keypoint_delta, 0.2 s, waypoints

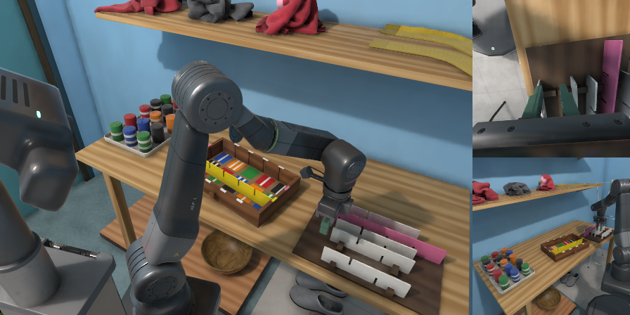R 253 657 574, 0 100 0, 55 0 83, 26. Base. Camera 768, 0 60 80, 100 -1 0

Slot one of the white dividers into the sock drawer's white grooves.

R538502463500499498498500498 B500500500
